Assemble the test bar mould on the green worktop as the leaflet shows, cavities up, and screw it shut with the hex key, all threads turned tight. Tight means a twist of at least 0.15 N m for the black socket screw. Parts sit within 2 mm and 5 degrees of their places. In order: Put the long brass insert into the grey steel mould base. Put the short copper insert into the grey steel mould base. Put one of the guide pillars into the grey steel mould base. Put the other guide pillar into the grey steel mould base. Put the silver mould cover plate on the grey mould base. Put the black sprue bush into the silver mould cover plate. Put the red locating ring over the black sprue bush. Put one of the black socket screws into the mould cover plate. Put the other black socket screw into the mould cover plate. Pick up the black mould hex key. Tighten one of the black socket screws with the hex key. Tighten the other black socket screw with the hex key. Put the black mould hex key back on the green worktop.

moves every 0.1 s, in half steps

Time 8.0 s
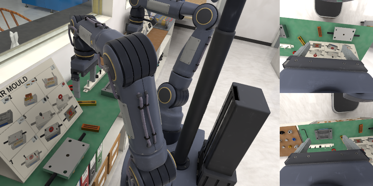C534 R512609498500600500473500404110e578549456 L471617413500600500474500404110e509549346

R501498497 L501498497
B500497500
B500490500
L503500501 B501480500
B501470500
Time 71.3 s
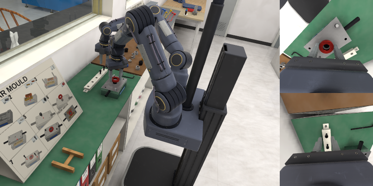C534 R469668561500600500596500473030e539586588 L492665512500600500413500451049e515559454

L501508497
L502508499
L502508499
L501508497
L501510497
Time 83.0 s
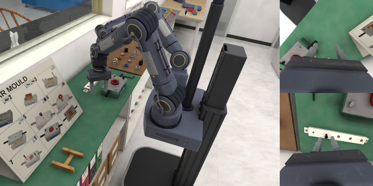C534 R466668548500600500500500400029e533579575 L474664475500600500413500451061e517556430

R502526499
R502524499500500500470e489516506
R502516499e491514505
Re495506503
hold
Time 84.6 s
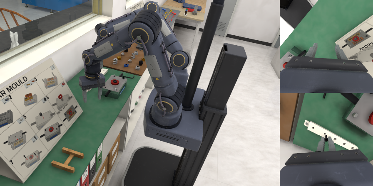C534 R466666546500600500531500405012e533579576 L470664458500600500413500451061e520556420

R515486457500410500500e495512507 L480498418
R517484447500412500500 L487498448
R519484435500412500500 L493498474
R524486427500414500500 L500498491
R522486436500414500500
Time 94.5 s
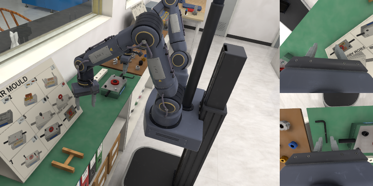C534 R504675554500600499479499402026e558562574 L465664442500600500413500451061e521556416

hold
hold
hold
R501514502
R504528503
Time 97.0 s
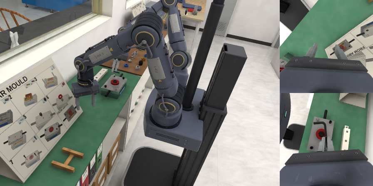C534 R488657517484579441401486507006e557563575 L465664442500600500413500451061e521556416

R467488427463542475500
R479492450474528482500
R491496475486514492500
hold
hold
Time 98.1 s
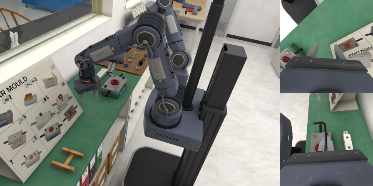C534 R483655508482570431403500526006e550567576 L467661449503599510419508442054e523556416

L536450615546452475500
L538446618547452469500
L538446618544452464500
L537448617542456461500
L537464612537464464500
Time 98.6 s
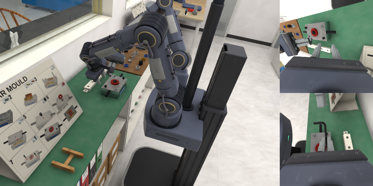C534 R483655508482571432403500526006e550567576 L478646484516582556464557426035e524555415

R502498499 L532486599528474468500
L523508572517486481500
L515522544
L511526528
L509522520500500500465
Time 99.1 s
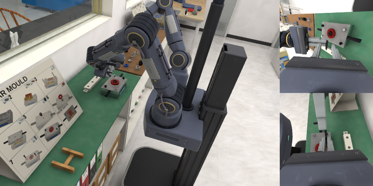C534 R483655508482571432403500526006e550567576 L483648501519571568482571432035e516558419

L506512511
hold
L502498499
hold
hold
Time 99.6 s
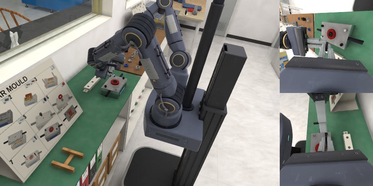C534 R483655508482570431403500526006e550567576 L483650503520571568482571432006e515559420

hold
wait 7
R502498499500502500519
hold
hold
hold
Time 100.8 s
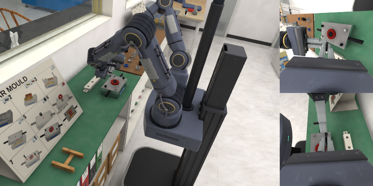C534 R483655508481570432404500527014e550566576 L483650503520571568482571432006e515559420

hold
L502498499
R505490509
R509474525
R518460549 L502498499495492496500
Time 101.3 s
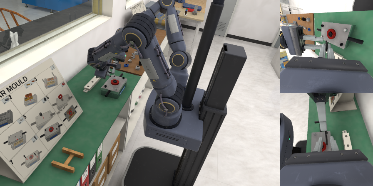C534 R484652512481570432404500527025e553565576 L483650503519571568483571431006e515559420

R529456578 L502496499486482487500
R541462599 L499494498474466478500
R549476610 L497492499462450468500
R553488612e557492508 L498492496456436465500
R553492612e545496507 L496490497454430466500
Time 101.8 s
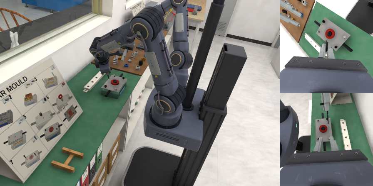C534 R494645537480570432404500527025e571560577 L482648502514583553525549416006e521555427

R552492611502498499500e536496503 L496488497456426470500
R549492610 L495490496456422474500
R544494592 L496494493459420479500
R533494568 L496496493460420486500
R521496539 L498498492463418491500
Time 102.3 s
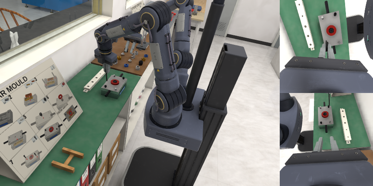C534 R506643563481571432404500527025e579559578 L481646501507597524585507447006e528551441

R510498515 L498500492463418495500
R503500501 L498502492470428499500
L501502493477442504500
L501506493484460504500
L503512496
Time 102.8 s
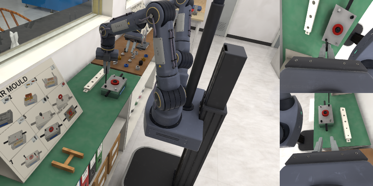C534 R507643565481571432404500527025e579559578 L480648500500600500600500506006e533552455

L501512497
L501506497
hold
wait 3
R501498497 L501498497500498500500
hold
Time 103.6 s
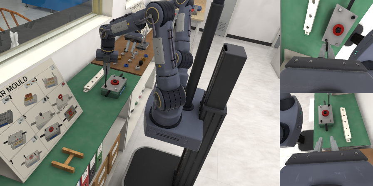C534 R507643565481571432404500527025e579559578 L480649500500600500600500506006e533552456

R500498496
hold
hold
hold
L504502498
L504506498
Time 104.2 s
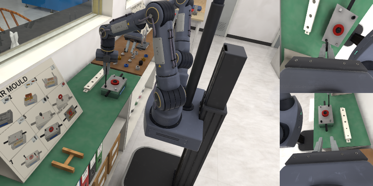C534 R507643565481571432404500527025e579559578 L480649500500600500600500506006e533552456

L501510497500502500500
L501510497
L501510497502502499500
L504506498502536499500
L505502497502580499500
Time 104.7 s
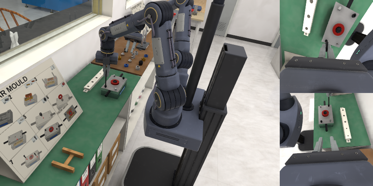C534 R507643565481571432404500527025e579559578 L480652500500600500600500494006e531553456

L507500496503602501500
L507500496502610499500
L506500494500608500500
R502498499 L505500493500610500500
L505500493502608499500
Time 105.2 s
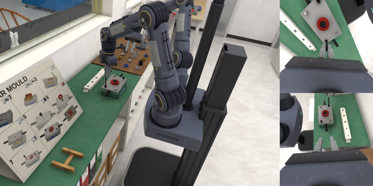C534 R507643565481571432404500527025e579559578 L482652499500600500549500413006e526553448

L502500492500608500500
L502500492500608500500
L501500493500610500500
L499500494500610500500
L499500494500608500500
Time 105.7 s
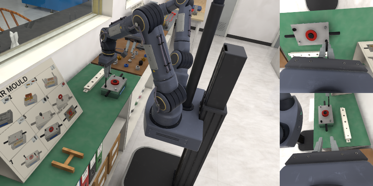C534 R507643565481571432404500527025e579559578 L482652497500600500451500413006e521554442

L497500495500610500500
L497500495500608500500
L495500496500610500500
L496500497500610500500
L495500498500608500500
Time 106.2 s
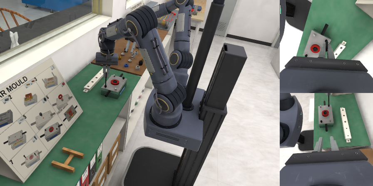C534 R507643565481571432404500527025e579559578 L480652497500600500400500498006e516557437

L496500500500610500500
L496500500503610501500
L498500501503610501500
L499500503501610502500
L499500503500610500500
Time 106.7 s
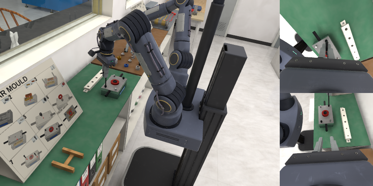C534 R507643565481571432404500527025e579559578 L479652497500600500446500584006e510560433

L500500504500610500500
L500500504500606500500
L501500502502574499500
L500500500502530499500
L502500499
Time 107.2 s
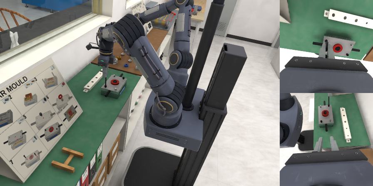C534 R507643565481571432404500527025e579559578 L479652498500600500517500599006e506564431

hold
hold
L502494499
L502486499500496500500
L503484496500460500500
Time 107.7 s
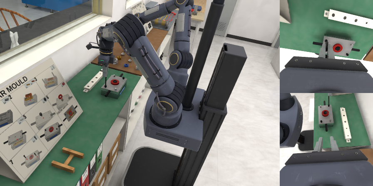C534 R507643565481571432404500527025e579559578 L479651498500600500516500599006e506563431

L502492495501414502500
L502498492500390500500
L504498491500386500500
L505498493500384500500
L506498494500386500500
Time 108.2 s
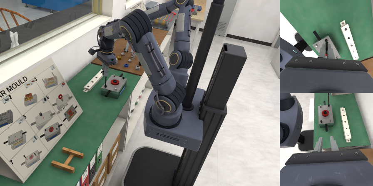C534 R507643565481571432404500527025e579559578 L479650497500600500429500570006e512559433

L507498496500382500500
L507498496500384500500
L508498498500382500500
L506498499500386500500
L507498501500382500500
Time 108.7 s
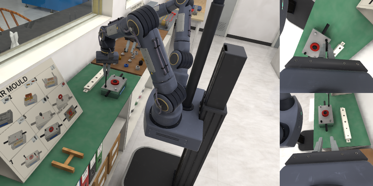C534 R507643565481571432404500527025e579559578 L481650497500600500405500468006e518555437

L507498501500380500500
L505498502500384500500
L504498503500384500500
L505498504500384500500
L503498505500382500500
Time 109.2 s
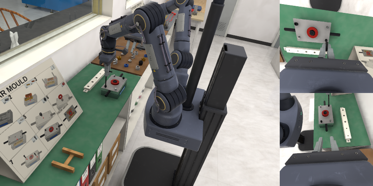C534 R507643565481571432404500527025e579559578 L482650498500600499486500401006e523553443

L500498504500382500500
L499498503501384502500
L499498503501384502500
L498498501500384500500
L496498502500386500500
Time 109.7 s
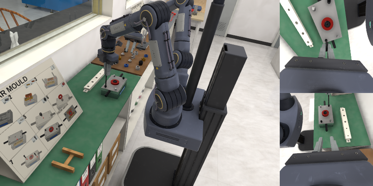C534 R507643565481571432404500527025e579559578 L482650499500600500576500435006e528552450

L496498500501384502500
L495498498501384502500
L496498497500388500500
L496498497500424500500
L499498498500470500500
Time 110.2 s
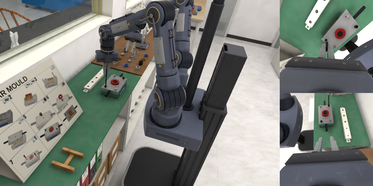C534 R507643565481571432404500527025e579559578 L480649500500600500593500537006e534552457

L501498497500494500500
hold
hold
L501504497
L501508497
L503510496
